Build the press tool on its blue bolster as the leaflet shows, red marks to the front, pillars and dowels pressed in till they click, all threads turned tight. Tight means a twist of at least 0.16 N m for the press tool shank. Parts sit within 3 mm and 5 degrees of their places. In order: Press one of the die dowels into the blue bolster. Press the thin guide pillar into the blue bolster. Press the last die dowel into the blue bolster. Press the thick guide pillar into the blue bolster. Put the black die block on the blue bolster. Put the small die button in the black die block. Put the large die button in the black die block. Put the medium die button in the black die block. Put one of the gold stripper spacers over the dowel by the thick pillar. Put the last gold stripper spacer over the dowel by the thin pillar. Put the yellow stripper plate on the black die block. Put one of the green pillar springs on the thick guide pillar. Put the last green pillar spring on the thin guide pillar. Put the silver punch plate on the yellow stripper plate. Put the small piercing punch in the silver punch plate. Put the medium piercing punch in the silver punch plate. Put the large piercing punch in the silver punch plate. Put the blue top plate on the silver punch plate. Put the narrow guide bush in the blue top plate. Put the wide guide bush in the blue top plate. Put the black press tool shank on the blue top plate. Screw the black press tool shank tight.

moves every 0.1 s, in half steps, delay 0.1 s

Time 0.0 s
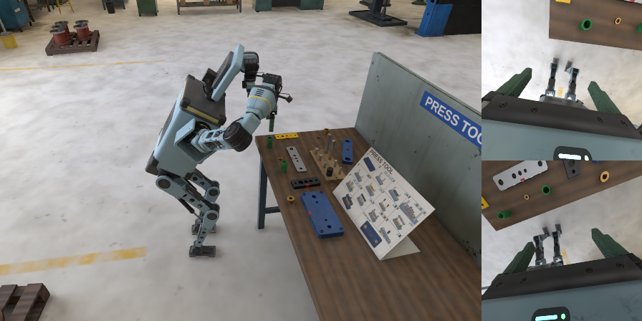C537 R530686575501600500505500400110e492668519 L508697662500600500505500400110e497663736

hold
R500496500 L500496500
R498484500e494482500 L498484500e512502495
R498468500500500498500e490466501 L498470500500500498500e518498493
R498456500e492456503 L498458500e514486493
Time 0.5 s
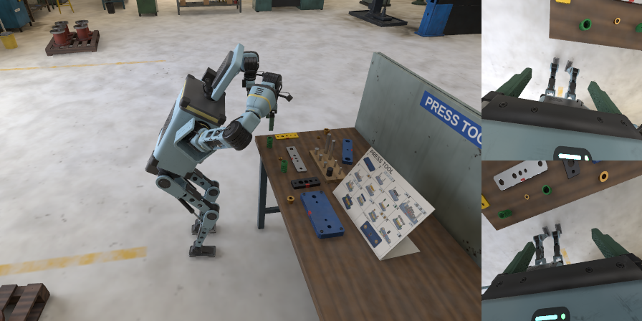C537 R529683575501600500505500400110e491667519 L508695662500600500505500400110e497663735

R498448500e494454504 L498448500e507476491
R498446500e494454504 L498446500e503468490
R498452500500500498500e494456502 L500454498e501468492
R498458500e494458502 L500458498500500498500e498466494
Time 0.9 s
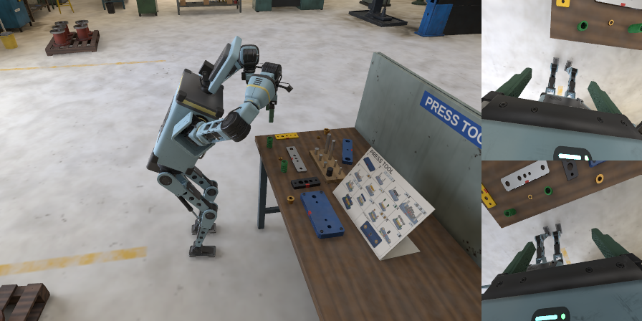C537 R529672575502600500505500400110e490657520 L507684662501600499505499400110e499659734

R498456500e494458502 L498458500e496464496
R498456500e494456502 L498456502e494462496
R498452500e490452503 L498454500e492458497
R500454500e490454503 L498454500e490458495
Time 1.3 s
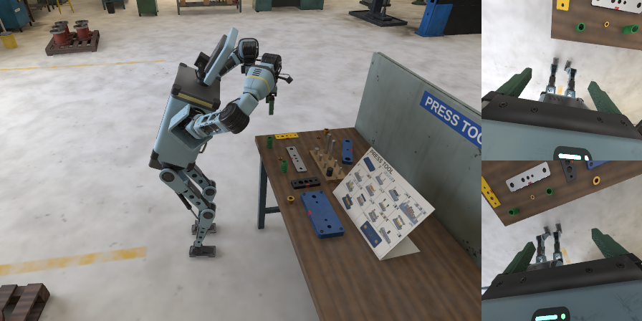C537 R528662575503600500505500400110e488647521 L507674662502600499505499400110e498651733

R500454500e488454505 L500454500e486460495
R500458500e488458507 L500458500e486464495
R502466500e490464507 L500466500e488472495
R504474500e488466507 L502472500e486476493
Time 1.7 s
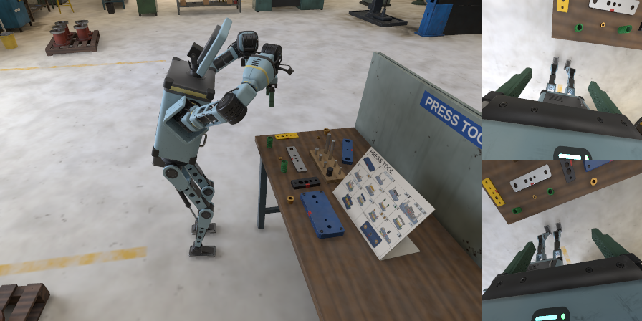C537 R528653575502600500505500400110e486637522 L507664662502600499505499400110e495642732

R506482500e484466507 L506480500e482480495
R508498499500500502500e492482507 L508496499500500504500e494498494
R508510499500500504500 L506508500e504512496
hold
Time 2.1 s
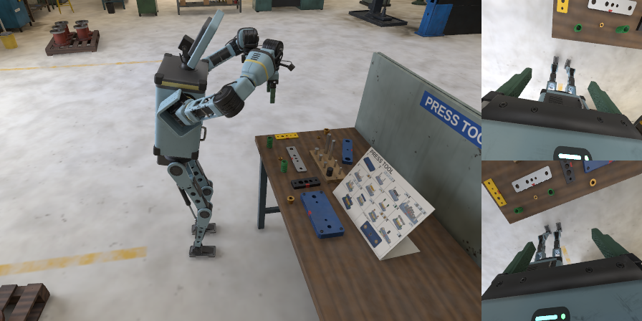C537 R529650575501600500505500400110e483631524 L508662662500600499505499400110e492638731

hold
hold
R494498500
R494508494e489496491
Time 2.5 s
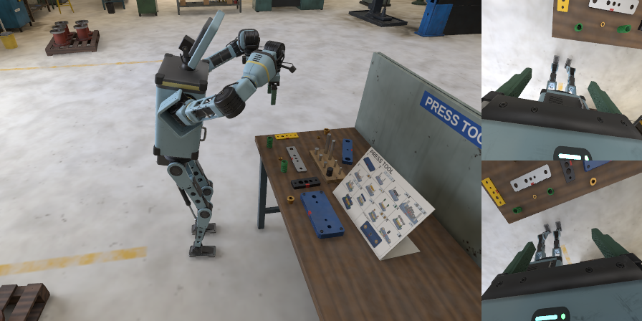C537 R530651575501600500505500400110e484632524 L508662662500600499505499400110e493640730

R489522487e479498479 Le494488504
R478544473e461500460 L500498500
R467562460e456518447
R461574452
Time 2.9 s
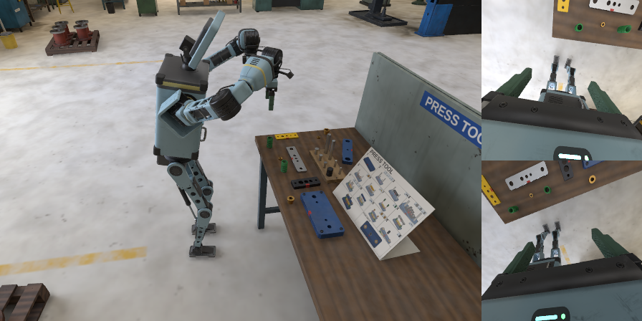C537 R527658571501600499505499400110e480632519 L508662662500600499505499400110e493639731

R461586450502500500500
R461588450
R461584450
R461578454
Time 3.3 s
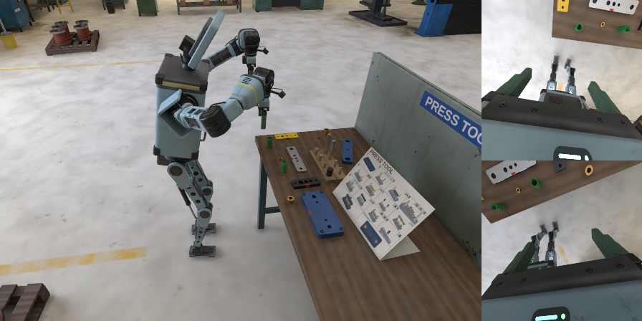C537 R519676561501600500505500400110e471642506 L508662662500600499505499400110e493639731

R463572460
R474552470
R485532481
R493514492
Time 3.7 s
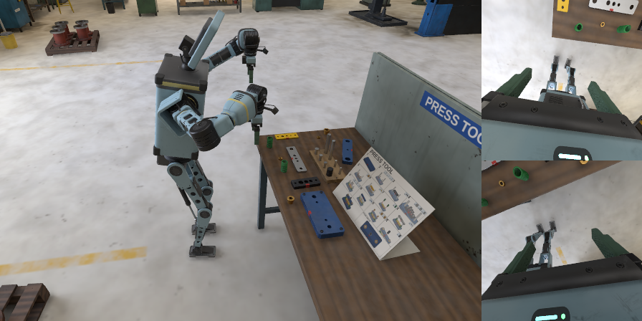C537 R512690553501600500505500400110e461653498 L508662661500600499505499400110e493639731

hold
hold
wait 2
B501498499
B503496499
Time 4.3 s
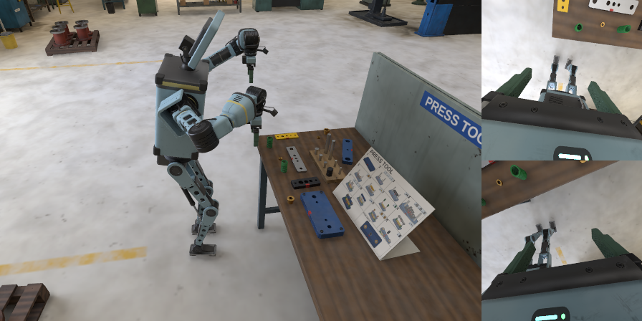C537 R511691552501600500504500400110e460654497 L508662662500600499505499400110e493638731

B506493498
B508490496
B510486495
B512483494
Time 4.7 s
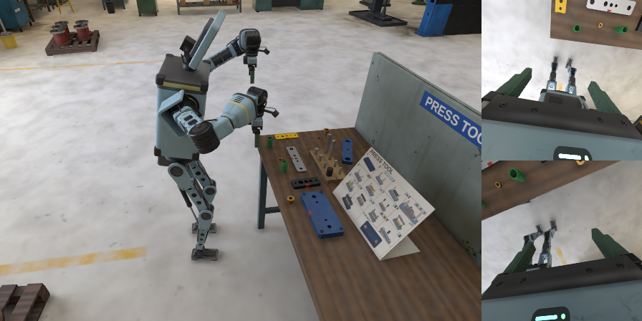C537 R513691549501600500504500400110e461654494 L510662659500600499504499400110e495638728

B514480493
B516478492
B518476492
B520473491
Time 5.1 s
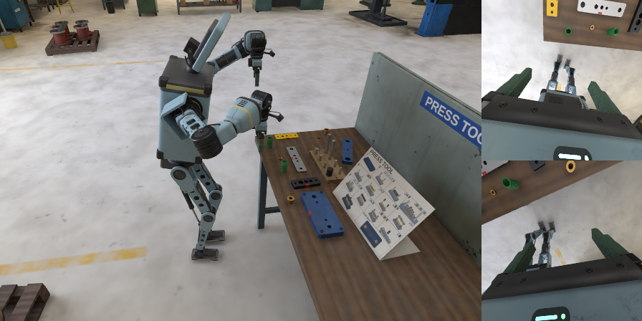C537 R517691539501600500502500400110e464654486 L517662649500600499502499400110e503638718

B521471490
B523469489
B524467488
B526465487
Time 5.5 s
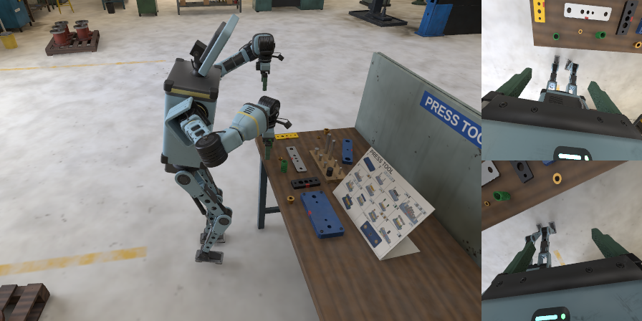C537 R524691525501600500499500400110e470654473 L527662634500600499499499400110e515638704

B527463487
B527462487
B528461486
B529461486
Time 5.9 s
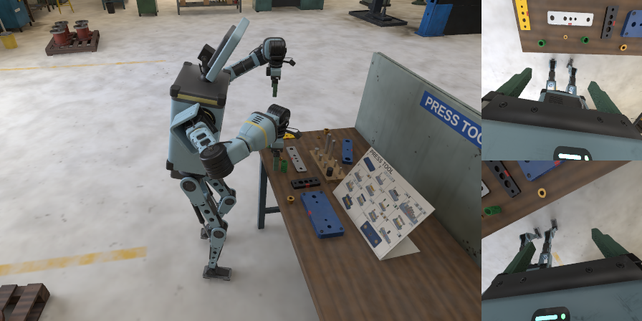C537 R532691506501600500495500400110e475654456 L539662615500600499495499400110e530638685

B529460486
B529459486
R500500498 B530459485
B530460486
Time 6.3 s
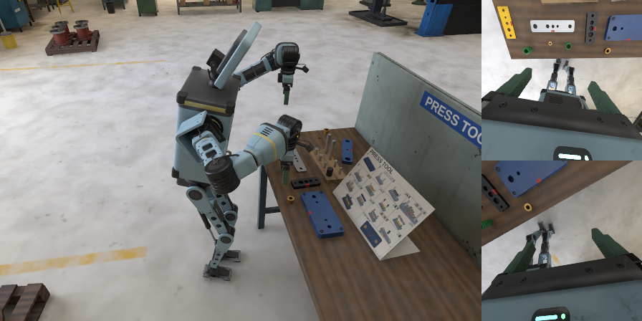C537 R540691485501600500491500400110e481654437 L551662593500600499491499400110e545638664

B529460486
B528460486
B528461486
B527463487
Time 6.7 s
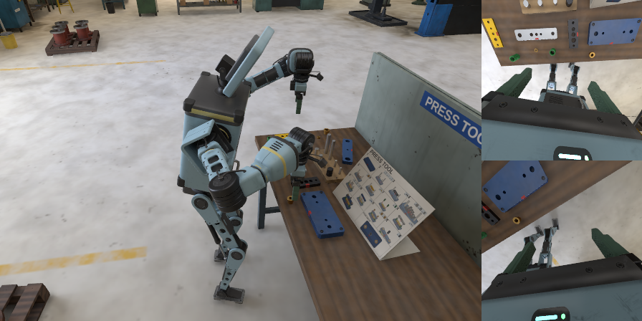C537 R546691463501600500486500401110e485654418 L562662571500600499487499401110e559638642

B526464487
B525465488
B524467488
B523469489
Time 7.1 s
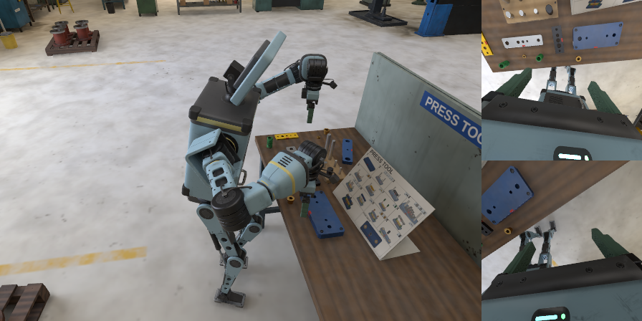C537 R551691443501600500483500402110e489654400 L572662550500600499483499401110e572638621

B521472490
B520474491
B518476492
B516478492
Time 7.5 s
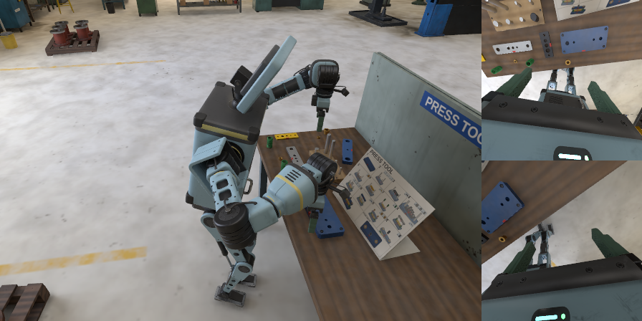C537 R555691426501600500480500402110e491654386 L579662533500600500480500402110e581638605

B513481493
B511484494
B510487496
B508491497
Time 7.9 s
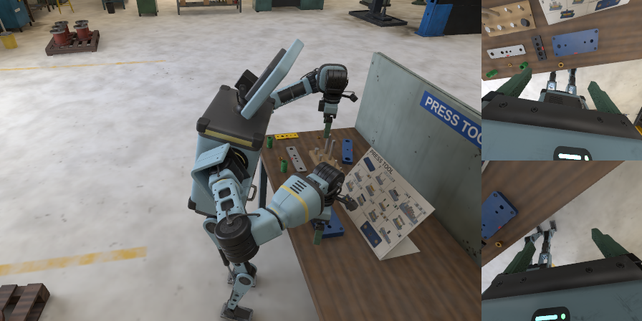C537 R557691415501600500478500403110e492654377 L583662522500600500478500402110e587638593

R501500502 B505494498
B502496498
hold
hold
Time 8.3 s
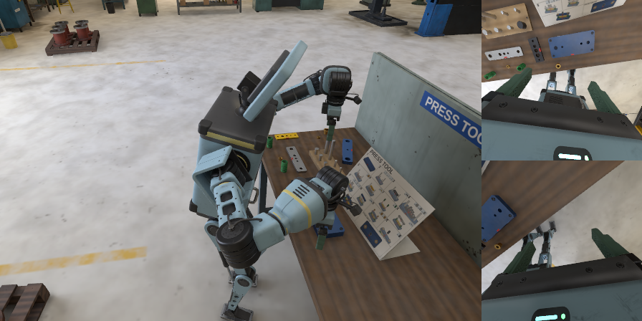C537 R558691412501600500477500403110e493654373 L585662518500600500477499403110e589638589

hold
hold
hold
hold
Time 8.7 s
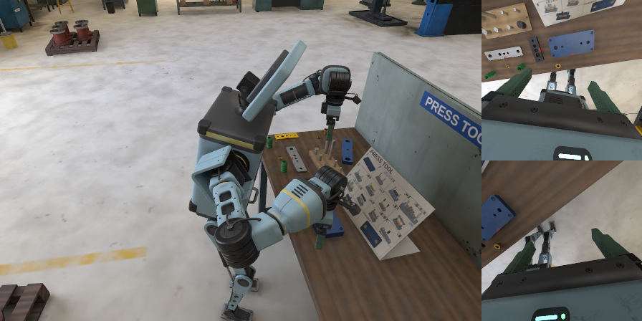C537 R558691412501600500477500403110e493654373 L585662518500600499477499403110e589638589

hold
hold
hold
L507510508500500500460e497496514
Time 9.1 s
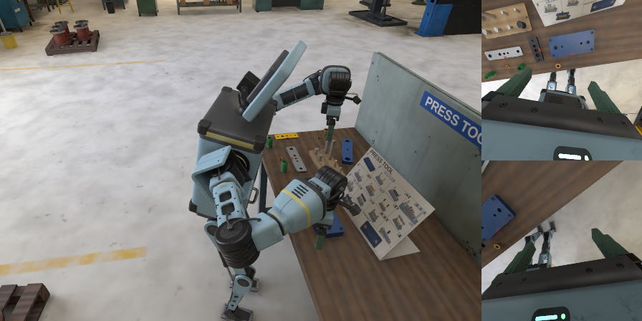C537 R558691412501600500477500403110e493654373 L584662518500600499477499403110e589638589

L515524518500500500460e492492531
L527546533500500500460e487494552
L536562547500500500460e481496566
L546574556500498500460e486516569
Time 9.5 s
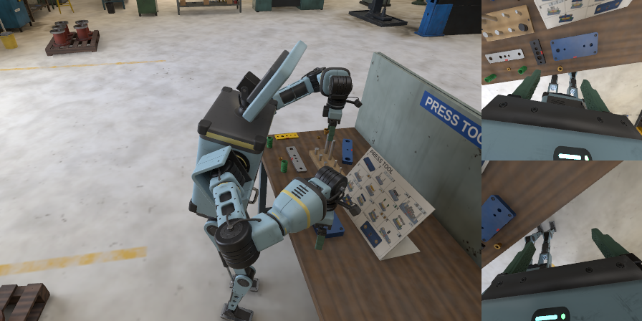C537 R558691412501600500477500403110e493654373 L589669523500600500477500403071e587637595

L549580559500498500465
L549582559
L546580558
L546580558500500500500
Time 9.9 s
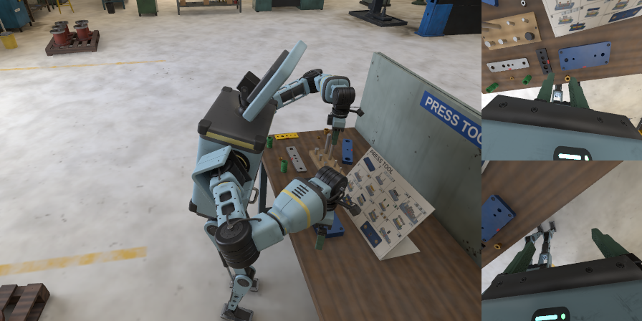C537 R558691412501600500477500403110e493654373 L599686535500600499478499402029e585644609

L547580560
L549582559
L549580559e483538540
L548580557e483536536
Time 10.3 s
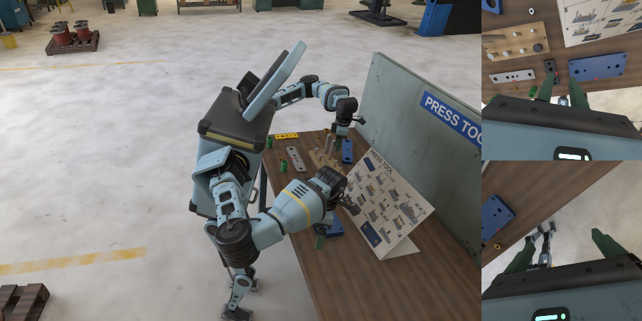C537 R558691412501600500477500403110e493654373 L609703548500600499478499402029e583656619

L546580558e484544533
L547582560
L549578559
L546580556
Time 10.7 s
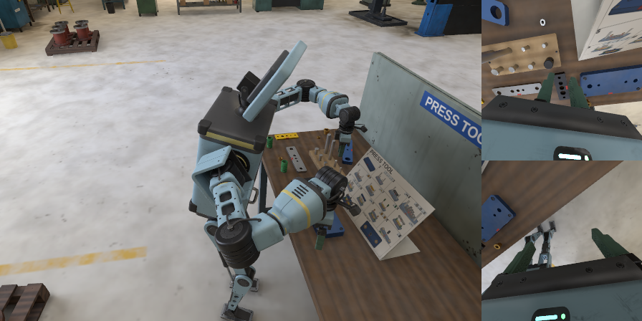C537 R558691412501600500477500403110e493654373 L620720560500600499478499402029e580665626

L542584553
L534586541
L523586528e498526501
L512568515
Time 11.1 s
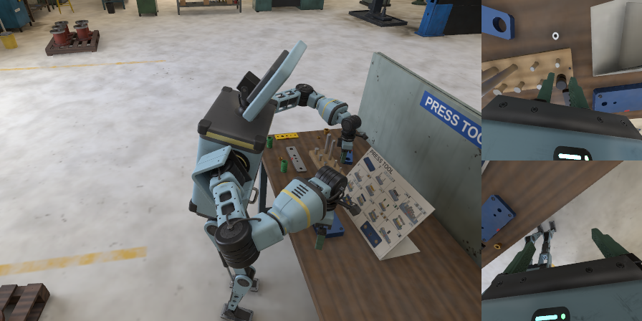C537 R558691412501600500477500403110e493654373 L628739570500600499479499402029e578672629

L506542504
L499518498
hold
L500500500
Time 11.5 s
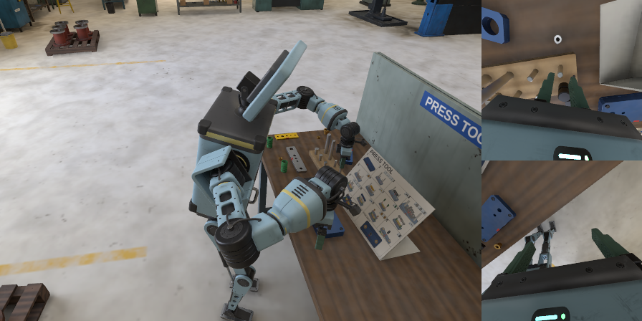C537 R558691412501600500477500403110e493654373 L629747571500600499479499402029e578675628

hold
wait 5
L501508502500498500500
L503518503
L503532503
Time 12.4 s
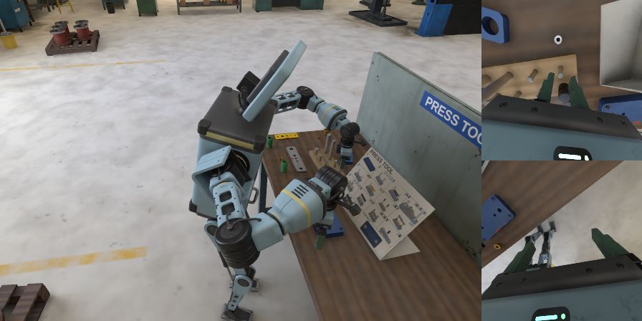C537 R558691412501600500477500403110e493654373 L629748572500600499479499402029e578676628

L501540502
L498536501
L501526502499500498471
hold
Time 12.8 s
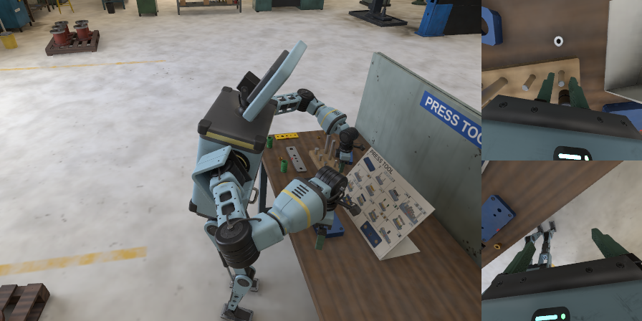C537 R558691412501600500477500403110e493654373 L630755572500600499480499402028e578679627

L500504500
hold
L500498500
L500486500
L500468500
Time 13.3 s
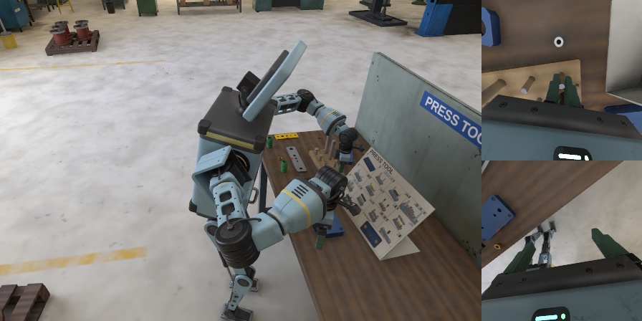C537 R558691412501600500477500403110e493654373 L630756572501600499480499402010e578679627

L500440500
L497422492e498466507
L482432456501494502500e511470490
L463458415501488502500e525484468
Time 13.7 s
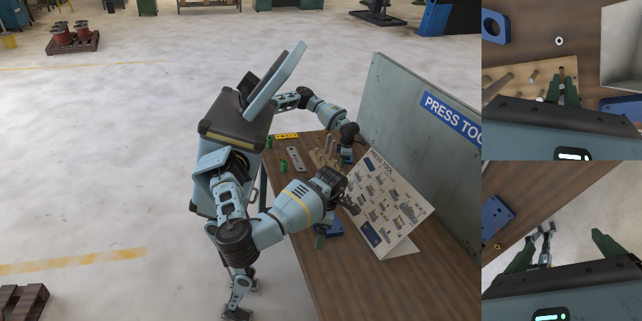C537 R558691412501600500477500403110e493654373 L629745572501600499480499402010e578675628

L454480395501488502500e532494454
L454488395500488500500e532498448
L455498397498486501500e534502441
L456496397498486501500
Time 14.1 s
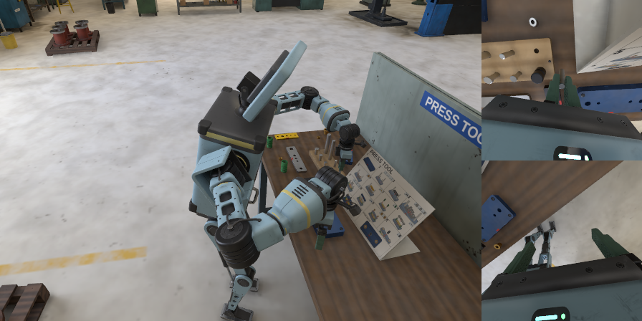C537 R558691411501600500477500403110e493654373 L621739552500600500488500401010e584673620

L455498397500488500500
L455496397500488500500
L455496397500486500500e526502418
L456496397498486501500e522500413
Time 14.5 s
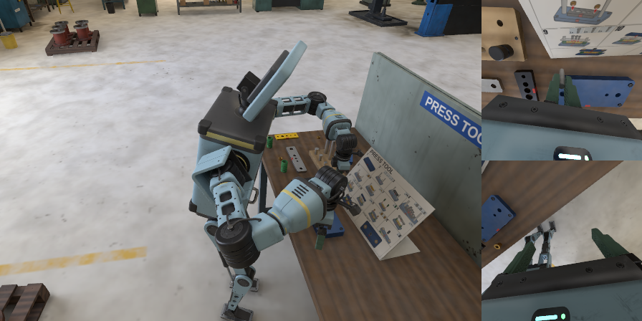C537 R558691412501600500477500403110e493654373 L611738530500600499498499400010e591674604

L456496397498486501500e518500408
L455498397500488500500e513504406
L456498397500488500500e508504404
L458502400500488500500e502506404
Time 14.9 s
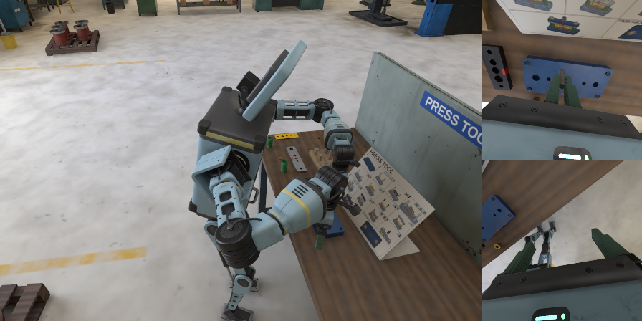C537 R558691412501600500477500403110e493654373 L601737508500600499508499400010e595674585

L464524417500490500500e496518418
L471546438497492499500e493528439
L486550467
L496538489
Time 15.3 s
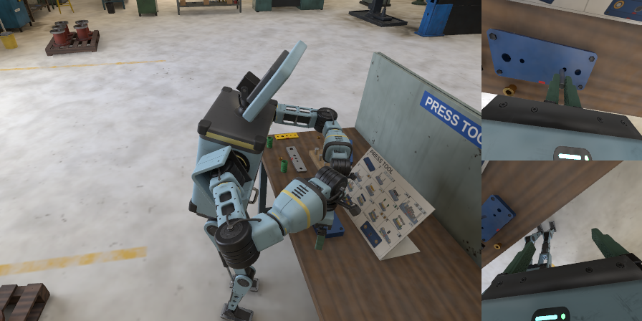C537 R558691411501600500477500403110e493654373 L593742490500600500516500401010e594677567

L500520500500500500500
hold
hold
hold
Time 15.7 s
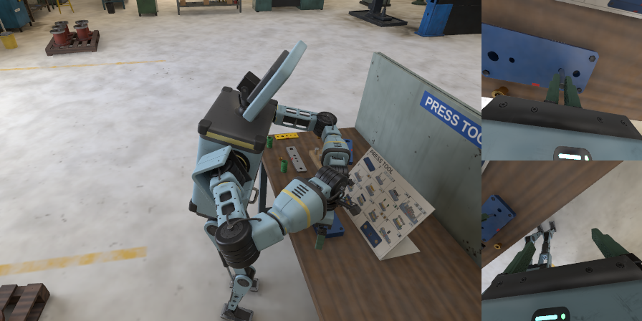C537 R558691412501600500477500403110e493654373 L593748488500600499516499401010e594681565

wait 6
L500502500
L498506501
L494508500
L496508499
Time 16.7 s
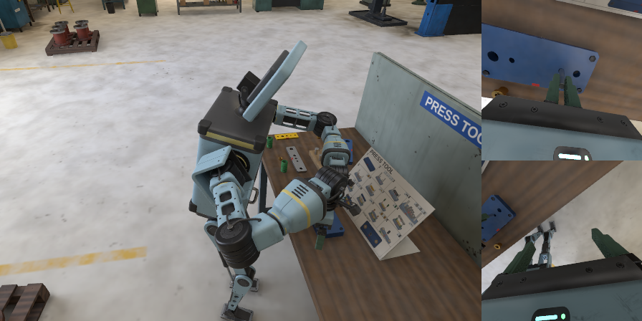C537 R558691412501600500477500403110e493654373 L593748488500600499516499401010e594681565

L497510499
L500512500
L500512500
L500512500
